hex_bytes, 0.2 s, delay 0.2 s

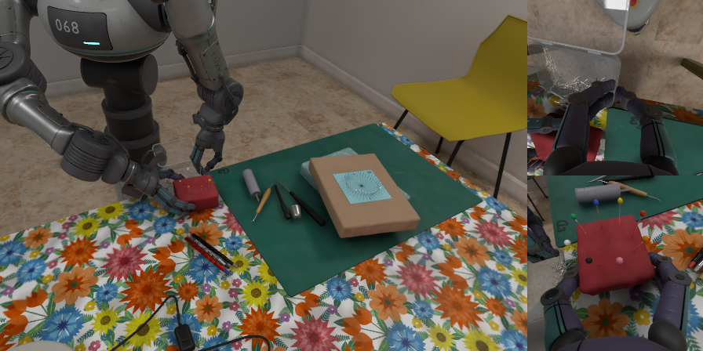R -107 455 477, 80 58 17, 21 -1 -98, 59, tips 0 -35 96, 8 35 98, -8 35 96. L -86 473 573, -18 98 -7, 85 20 50, 0, tips 0 4 96, 8 -4 96, -8 -4 97. Camera 471, 5 64 76, 100 -7 0

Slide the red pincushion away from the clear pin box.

8008008008008008007798008008008008008008008008008007EA8037FF7EE7A7FFF800800800800800800800800800
